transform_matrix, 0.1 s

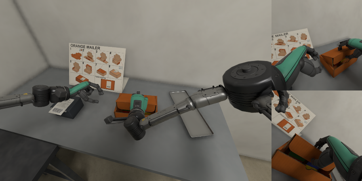R 508 -24 962, 57 -9 -82, 81 -11 57, 41, tips 15 19 124, 24 75 125, 6 75 124, -10 41 63, -22 40 57. L 519 164 1010, 8 -60 -80, -89 32 -33, 30, tips 15 -24 124, 24 -70 125, 7 -69 125, -10 -40 66, -21 -40 60. Base. Head -2 40. Camera 97 -4 1423, 74 -3 -67, -4 -100 0
right matrix: 0.143 0.812 0.565 0.508 0.990 -0.111 -0.090 -0.024 -0.010 0.572 -0.820 0.962; gripper: 0.041; thumb: 0.015 0.019 0.124; index: 0.024 0.075 0.125; middle: 0.006 0.075 0.124; ring: -0.010 0.041 0.063; little: -0.022 0.040 0.057
left matrix: -0.456 -0.887 0.077 0.519 -0.732 0.324 -0.599 0.164 0.506 -0.330 -0.797 1.010; gripper: 0.030; thumb: 0.015 -0.024 0.124; index: 0.024 -0.070 0.125; middle: 0.007 -0.069 0.125; ring: -0.010 -0.040 0.066; little: -0.021 -0.040 0.060
base: 0.000 0.000 0.000
head: -0.042 0.700

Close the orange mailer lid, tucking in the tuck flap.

right matrix: 0.142 0.782 0.607 0.507 0.990 -0.103 -0.098 -0.023 -0.014 0.615 -0.788 0.954; gripper: 0.026; thumb: 0.015 0.023 0.124; index: 0.024 0.071 0.125; middle: 0.006 0.074 0.124; ring: -0.010 0.041 0.062; little: -0.021 0.040 0.057
left matrix: -0.553 -0.832 -0.028 0.524 -0.692 0.478 -0.541 0.172 0.464 -0.280 -0.840 1.015; little: -0.022 -0.040 0.059
head: -0.043 0.701
